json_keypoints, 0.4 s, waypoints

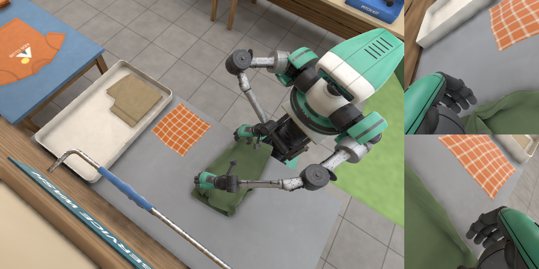R 369 -96 85, -7 14 -99, 51 -85 -16, 41, tips 15 19 125, 21 75 125, 4 75 125, -13 75 121, -28 78 109. L 661 -21 91, 0 0 -100, -59 81 0, 42, tips 15 -18 124, 21 -75 125, 4 -75 125, -12 -76 121, -28 -78 109. Base. Camera 874 143 1234, -27 -31 -91, -83 55 6
{"right": {"points": [377.8, -112.2, 203.8, 353.4, -69.8, 90.0, 384.2, -121.6, 80.5], "thumb": [14.7, 18.9, 124.7], "index": [21.4, 74.9, 125.5], "middle": [3.8, 75.0, 125.3], "ring": [-12.6, 75.5, 121.5], "little": [-27.8, 77.5, 109.3]}, "left": {"points": [661.6, -20.1, 211.1, 642.9, 4.5, 91.0, 679.3, -45.7, 91.1], "thumb": [14.7, -18.3, 124.4], "index": [21.0, -75.2, 125.4], "middle": [3.8, -75.3, 125.0], "ring": [-12.2, -75.9, 121.4], "little": [-28.1, -78.0, 109.3]}, "base": [0.0, 0.0, 0.000]}

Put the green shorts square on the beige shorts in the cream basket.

{"right": {"points": [377.1, -107.7, 233.2, 348.5, -65.7, 119.3, 386.8, -121.5, 109.6], "thumb": [14.6, 15.2, 124.7], "index": [21.4, 78.6, 125.5], "middle": [3.8, 79.3, 125.3], "ring": [-12.6, 78.4, 121.5], "little": [-27.3, 81.3, 109.3]}, "left": {"points": [653.9, -14.5, 240.6, 631.1, 12.0, 120.7, 673.5, -42.8, 120.5], "thumb": [14.7, -14.6, 124.3], "index": [21.0, -78.9, 125.4], "middle": [3.8, -79.0, 125.1], "ring": [-12.2, -79.6, 121.4], "little": [-27.8, -81.6, 109.3]}, "base": [0.0, 0.1, 0.000]}
